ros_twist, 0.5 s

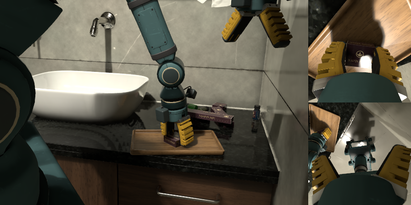R 568 -70 1102, 0 0 -100, 0 -100 0, 87. L 554 150 822, 17 3 -98, 14 -99 -1, 48. Camera 80 -479 1154, 51 81 -28, 85 -53 2

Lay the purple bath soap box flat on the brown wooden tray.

right_twist: {linear: {x: 0.000, y: 0.000, z: 0.000}, angular: {x: 0.00, y: 0.00, z: 0.00}}
right_gripper: {position: 0.087}
left_twist: {linear: {x: 0.000, y: 0.000, z: 0.000}, angular: {x: 0.00, y: 0.02, z: 0.00}}
left_gripper: {position: 0.062}
